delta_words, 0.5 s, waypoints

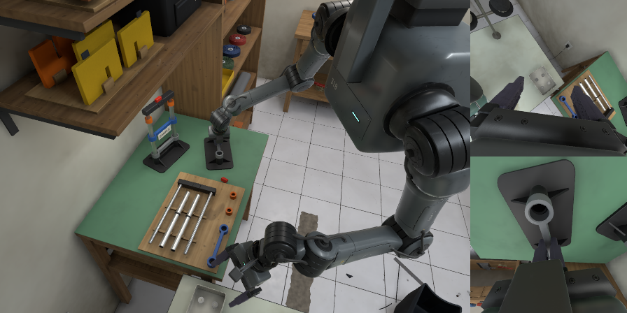R -30 1011 1049, -5 94 34, -99 0 -13, 11. L 17 775 300, -53 84 -9, -45 -19 87, 94. Base. Camera 1088, 4 73 69, 100 -5 0

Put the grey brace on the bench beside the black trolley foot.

R right 1 down 1 tipaway 0 open 15 L right 0 B500500500
